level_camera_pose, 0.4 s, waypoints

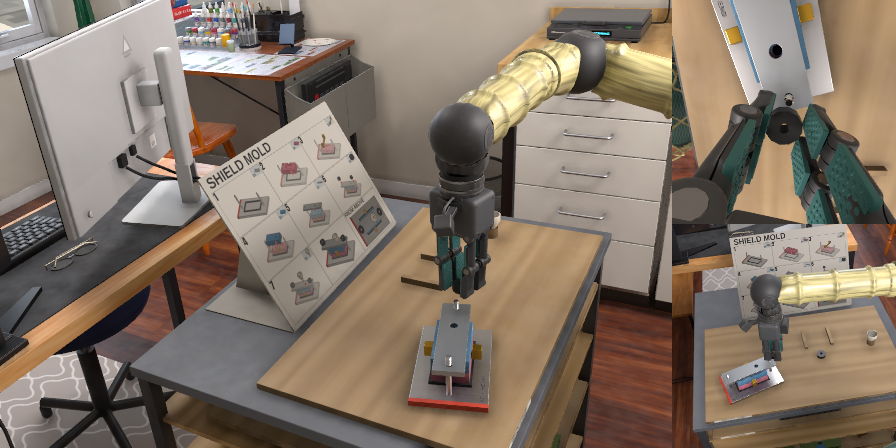R 143 573 908, 0 100 0, -70 0 71, 27. Camera 698, -4 46 89, 100 9 0
R536643477500600500430500571027

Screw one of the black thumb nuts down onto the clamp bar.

R534644475499600500430500571000
